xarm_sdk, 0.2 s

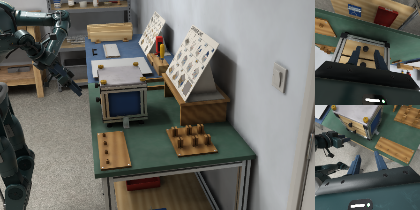R 353 -322 1151, 49 41 -77, 64 -77 0, 41. L 414 -79 966, 61 0 -79, 0 100 0, 40. Base. Camera 476 -1816 1641, 17 90 -41, 98 -19 -2
right.set_servo_cartesian([353.3, -322.0, 1151.1, 180.0, -39.9, 39.7])
right.set_gripper_position(313)
left.set_servo_cartesian([413.7, -78.9, 965.5, 179.9, 37.6, -179.9])
left.set_gripper_position(312)
base.move(0.0, 0.0, 0.0)

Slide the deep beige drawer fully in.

finish()
